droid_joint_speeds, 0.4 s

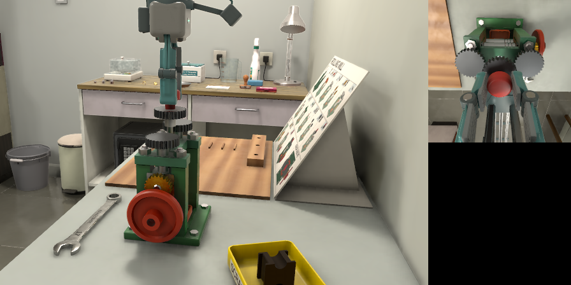R joints -4 99 140 140 0 -99 1, 779 47 233, 0 0 -100, 5 -100 0, 31. Torso joints 653. Base. Camera 931 -569 336, -13 95 -28, 99 14 3

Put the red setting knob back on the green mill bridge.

[0.00, -0.02, -0.001, -0.001, 0.01, 0.02, 0.00, 1.00, 0.000, 0.000, 0.000, 0.000]
